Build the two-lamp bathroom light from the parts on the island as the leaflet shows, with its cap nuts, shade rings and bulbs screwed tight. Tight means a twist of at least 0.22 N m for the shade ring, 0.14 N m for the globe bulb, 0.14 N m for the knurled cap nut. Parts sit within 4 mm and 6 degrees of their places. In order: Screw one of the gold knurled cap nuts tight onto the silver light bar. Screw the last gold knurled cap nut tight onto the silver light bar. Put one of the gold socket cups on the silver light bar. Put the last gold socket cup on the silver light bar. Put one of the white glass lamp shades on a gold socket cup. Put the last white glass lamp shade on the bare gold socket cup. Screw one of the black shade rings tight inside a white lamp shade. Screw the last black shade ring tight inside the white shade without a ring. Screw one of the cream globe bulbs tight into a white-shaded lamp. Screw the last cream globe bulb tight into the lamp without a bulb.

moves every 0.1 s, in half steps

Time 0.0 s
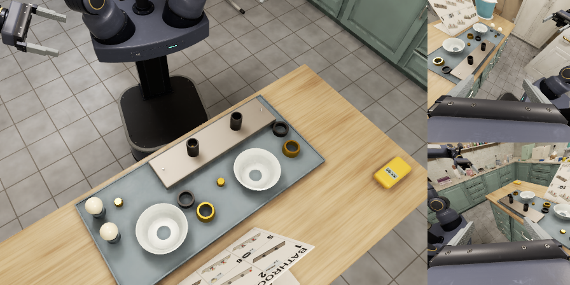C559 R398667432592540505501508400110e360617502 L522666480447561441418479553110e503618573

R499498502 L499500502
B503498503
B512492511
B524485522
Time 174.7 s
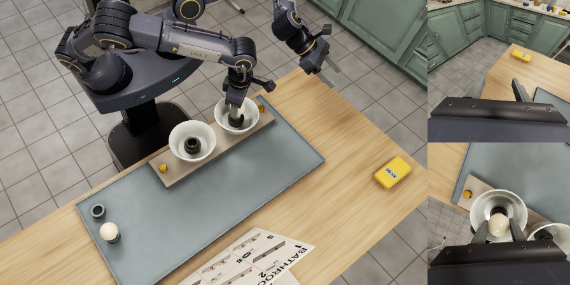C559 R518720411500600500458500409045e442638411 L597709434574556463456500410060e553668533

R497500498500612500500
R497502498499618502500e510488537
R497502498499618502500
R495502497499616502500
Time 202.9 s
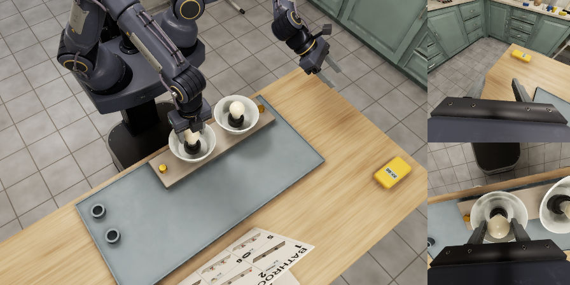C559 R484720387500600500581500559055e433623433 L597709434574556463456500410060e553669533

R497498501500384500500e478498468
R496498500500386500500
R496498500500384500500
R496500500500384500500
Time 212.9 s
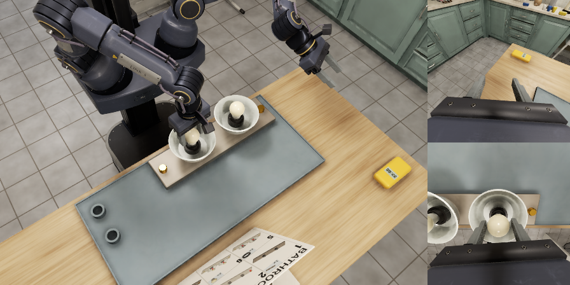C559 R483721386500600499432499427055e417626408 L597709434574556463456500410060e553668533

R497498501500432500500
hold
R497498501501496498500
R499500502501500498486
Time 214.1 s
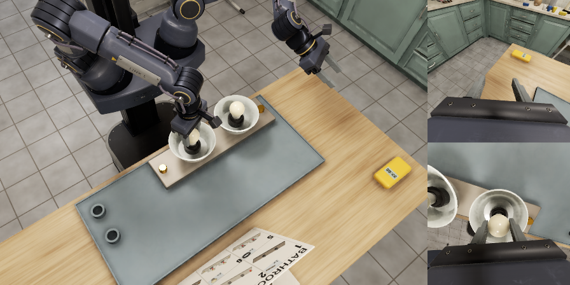C559 R483721386500600500448500415045e416627406 L597709434574556463456500410060e553668533

R497498501500528500500
R497500501500560500500
R497500501500586500500
R497500501500604500500
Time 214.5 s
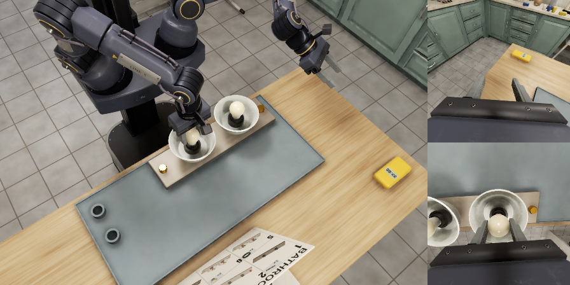C559 R483721386500600500415500448045e417626408 L597709434574556463456500410060e553668533

R497500501500614500500
R497500501500614500500e520492529
R496500500500614500500
R496500500500612500500
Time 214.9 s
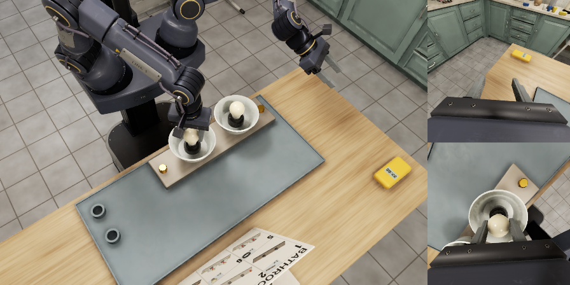C559 R484721386500600500404500528045e420624414 L597709434574556463456500410060e553669533

R496500500500614500500
R496500500500616500500
R496500500500616500500e523496531
R495500501500614500500
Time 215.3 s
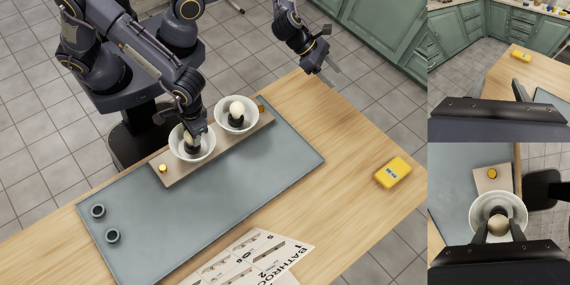C559 R484721386500600500457500590045e424623419 L597709434574556463456500410060e553669533

R495500501500614500500
R495500501500612500500
R495500501502616501500
R495500501502614501500e530502535
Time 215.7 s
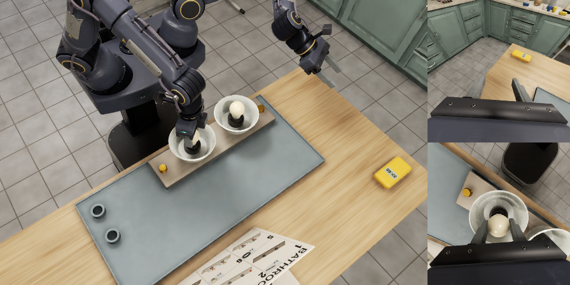C559 R484721386500600500537500593045e428623425 L597709434574556463456500410060e552668533

R493500503502614501500
R493500503502616501500
R493500503502614501500
R495500504502614501500
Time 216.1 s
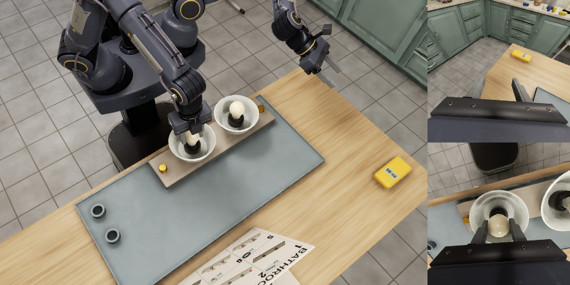C559 R484722386500600500594500535045e434623433 L597709433574556463456500410060e552668533

R495500504500616500500
R495500504500614500500e535514538
R495500504500616500500
R496500502500616500500
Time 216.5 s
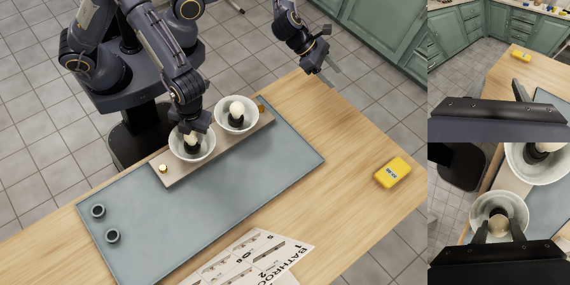C559 R483722386500600500589500454045e440626440 L597709433574556463456500410060e552668533

R496500502501616498500
R496500502501610498500e538524535
R496500502500596500500
R496500502500578500500
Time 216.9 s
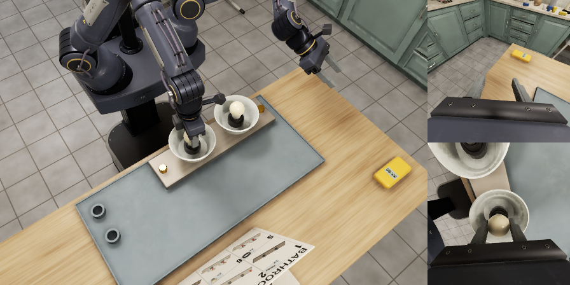C559 R483722386500600500540500409045e447630448 L597709434574556463456500410060e552668533

R496500502500566500500
R497500501500560500500
R497500501500556500500
R497500501500556500500
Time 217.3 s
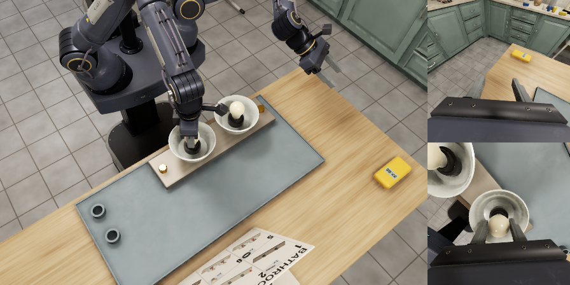C559 R484722386501600500494500400046e451633451 L597709434574556463456500410060e552668533

R496500502500558500500
R496500502500558500500
R496500502500558500500
R497500501500554500500
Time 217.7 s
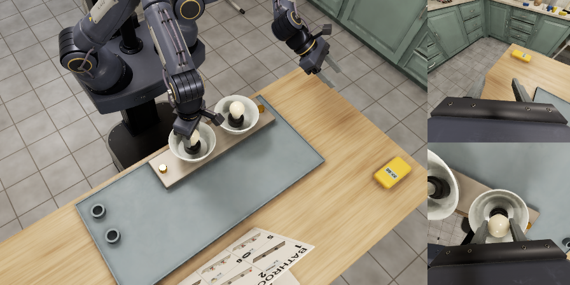C559 R483722386500600500456500410046e454635454 L597709434574556463456500410060e553669533

R497500501500536500500
hold
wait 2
R497500501500504500514
R497500501500504500510
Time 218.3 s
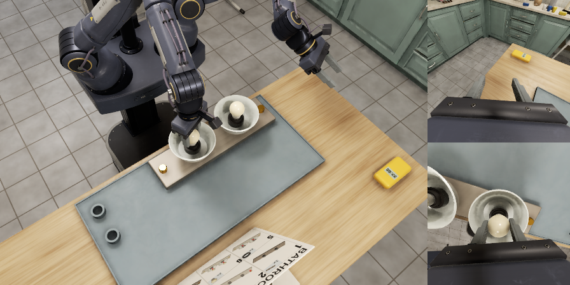C559 R484722386500600500447500415045e455637455 L597709434574556463456500410060e553669533

hold
hold
R497498501
R497498501500500500500
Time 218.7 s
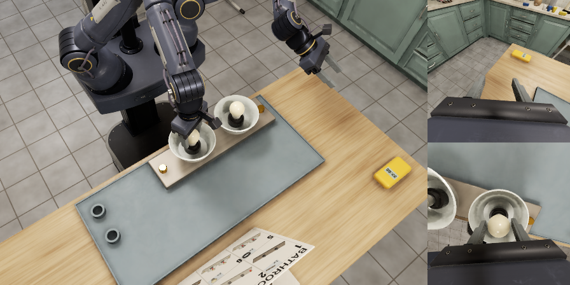C559 R483722386500600500446500416055e455637455 L597709434574556463456500410060e553669533

hold
hold
R497490501
R496472500
R496460500e492492505
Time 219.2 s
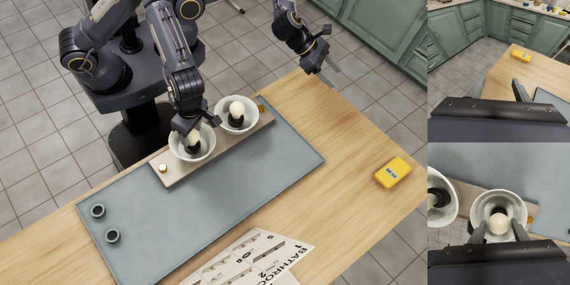C559 R483718386500600500446500416055e454636455 L597709434574556463456500410060e553669533

R496456500e492492505
R489460495499498495500e482484503
R476464485494496482500
R456468473489492468500
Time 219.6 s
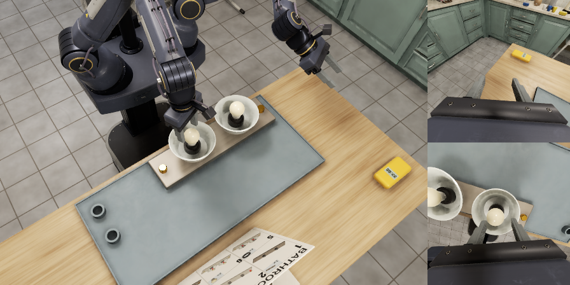C559 R480711384508600497448502414055e450632456 L597709434574556463456500410060e553669533

R438470463483488455500
R428474456479484450500
R425476454477484449500
R428480454476486450500
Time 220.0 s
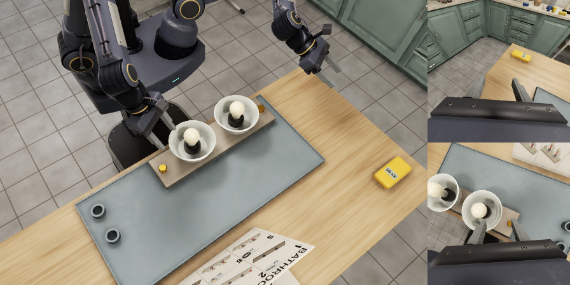C559 R466705375544589486459506409055e424617450 L597709434574556463456500410060e553669533

R430486457477488453500
R432490461477490458500e338484432
R439494465479492461500e358504437
R449498472482492468500e400512449
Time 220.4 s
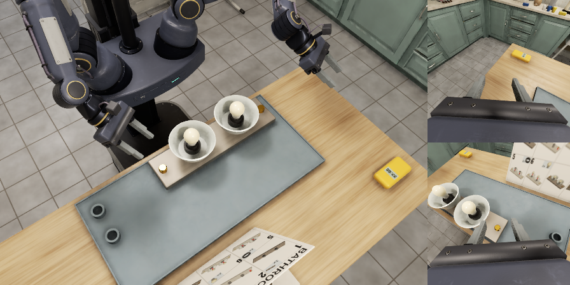C559 R453704367569569478467503406055e391613436 L596709434574556463456500410060e553669533

R461506479487494476500
R477506488490496485500
R490504497
R497500501498500499500
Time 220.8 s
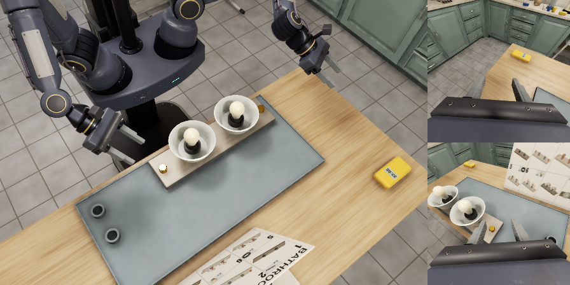C559 R449705365576561476469500405055e386614431 L597709433574556463456500410060e553669533

hold
hold
hold
hold
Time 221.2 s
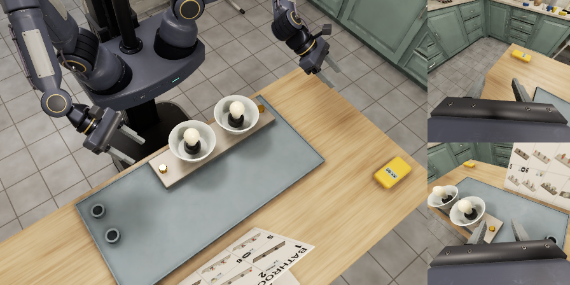C559 R449705365575561476469500405055e386614431 L597709433574556463456500410060e553669533

hold
hold
hold
hold
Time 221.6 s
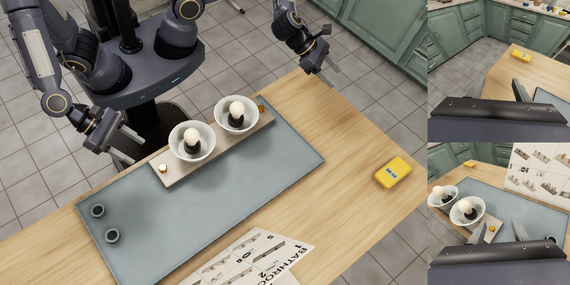C559 R449705365575561476469500405055e386614431 L597709433574556463456500410060e553669533

done
